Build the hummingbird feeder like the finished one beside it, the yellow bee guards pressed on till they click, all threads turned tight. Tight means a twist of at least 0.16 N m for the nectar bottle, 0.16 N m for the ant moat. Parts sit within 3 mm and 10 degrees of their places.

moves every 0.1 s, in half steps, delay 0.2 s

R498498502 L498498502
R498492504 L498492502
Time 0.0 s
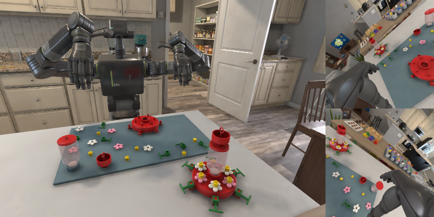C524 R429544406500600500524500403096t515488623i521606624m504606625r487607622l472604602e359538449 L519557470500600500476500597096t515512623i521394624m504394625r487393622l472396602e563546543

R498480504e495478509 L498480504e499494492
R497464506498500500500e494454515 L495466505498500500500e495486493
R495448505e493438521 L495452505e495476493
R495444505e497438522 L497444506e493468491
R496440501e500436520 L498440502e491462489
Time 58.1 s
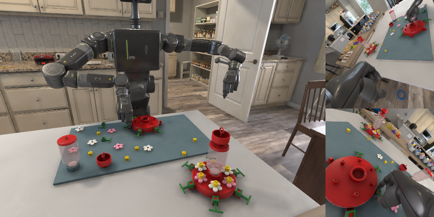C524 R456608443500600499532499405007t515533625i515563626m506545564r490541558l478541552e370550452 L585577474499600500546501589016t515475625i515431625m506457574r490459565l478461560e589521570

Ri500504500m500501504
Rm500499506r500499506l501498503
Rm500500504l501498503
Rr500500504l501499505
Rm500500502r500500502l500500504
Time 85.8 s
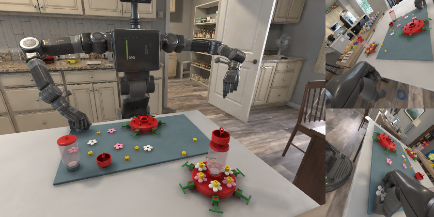C524 R395617439500600500600500490015t517525606i517567608m506544574r490540566l479539560e329524485 L584577474500600500546501589016t515475625i515431625m506457574r490459565l478461560e589522570

R504486500
R514470502500494500500i501496499m500500497r500500497l501501497
R539460509500486500500t501503499i501495499m500500497r500500497
R568458517500474500500t501502499i501496499m500500497r500500497l501501498
R598464526502466500500i500498499m500500497r500501498l500500498e524518457
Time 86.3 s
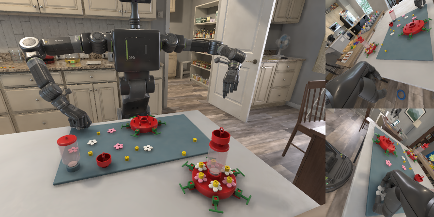C524 R397612440499600500600501495014t517526606i518566607m506544570r490540562l479540556e328523485 L584577474500600500546500589016t515475625i515431625m506457574r490459565l478461560e589522570

R609470528502462500500l500500499e535526442
R615474530500460500500t499501499e547530431
R615478532500460498500
R617478533500458498500
R617478533500460498500
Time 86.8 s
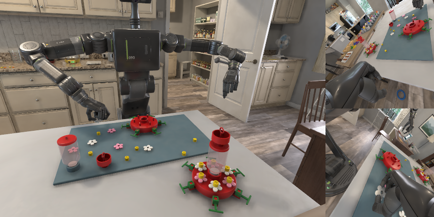C524 R423605447499600500597501526014t517526606i517566607m506544567r490541560l479540554e337529471 L584577474500600500546500589016t515475625i515431625m506457574r490459565l478461560e589522570

R615478530500460500500
R615480532500460500500e600526424
R613480530500460500500e612522427
R607486531500464498500e613516437
R588498525500472498500e596518455
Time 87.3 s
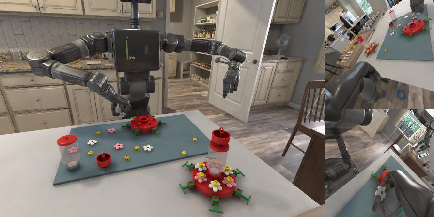C524 R452600454500600500582501557014t517526606i517566607m506544567r490541560l479540554e360537453 L585577474500600500546500589016t515475625i515431625m506457574r490459565l478461560e589521570

R566506520500480500500e574518471
R537510511500490500500
R511510505
R498508500
hold
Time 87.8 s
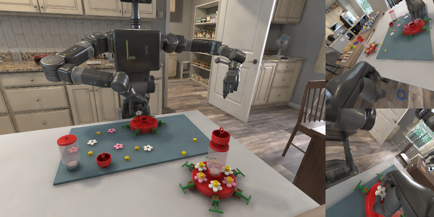C524 R466601458499600500573500569014t517526606i517566607m506544567r490541560l479540554e375540446 L585577474499600500546500589016t515475625i515431625m506457574r490459565l478461560e589522570

hold
hold
hold
hold
hold
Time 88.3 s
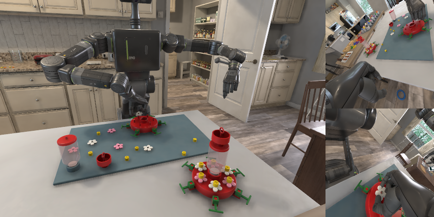C524 R466602458500600500573500568014t517526606i517566607m506544567r490541560l479540554e375541446 L585577474499600500546500589016t515475625i515431625m506457574r490459565l478461560e589522570

hold
hold
R496500501
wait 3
R498498500500498500500
R496500501500494500500
R494502501500492500500
hold
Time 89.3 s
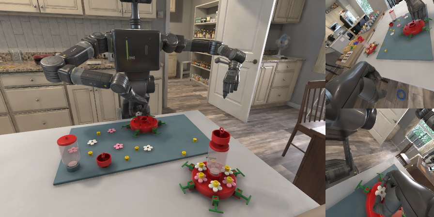C524 R466602459500600500572500569014t517526606i517566607m506544567r490541560l479540554e375541446 L585577474499600500546500589016t515475625i515431625m506457574r490459565l478461560e589522570

R496502500
R498502500
hold
R498502500
R498502500
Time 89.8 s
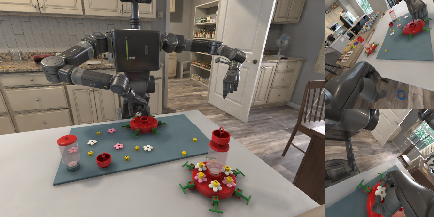C524 R465603459500600500570500571014t517526606i517566607m506544567r490541560l479540554e375541446 L585577474499600500546500589016t515475625i515431625m506457574r490459565l478461560e589522570

R498502502
R498502502t500502499
R498502502
R498504500
R498506500
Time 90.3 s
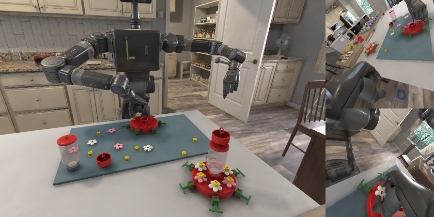C524 R465604459500600500570500571013t517527606i517566607m506544567r490541560l479540554e375542446 L585577474499600500546500589016t515475625i515431625m506457574r490459565l478461560e589522570

R498510500
R498512502i500497500
R498512502t500501499m500500501
R498498500
hold
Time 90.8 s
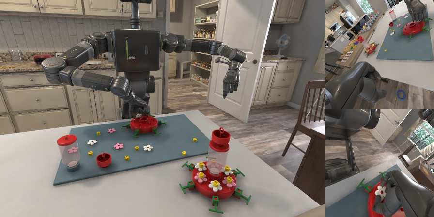C524 R465606459500600500570500571013t517527606i517566607m506544567r490541560l479540554e375543447 L585577474499600500546500589016t515475625i515431625m506457574r490459565l478461560e589522570

hold
hold
hold
hold
R498498502
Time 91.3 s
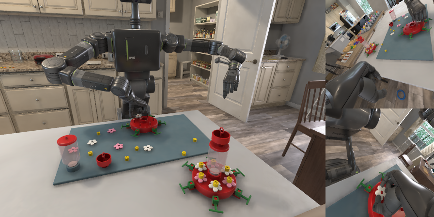C524 R465606459500600500570500571013t517527606i517566608m506544568r490541560l479540554e376543447 L585577474499600500546500589016t515475625i515431625m506457574r490459565l478461560e589522570

R498500502
hold
R498504500
R498508500
R498512500
R498512500
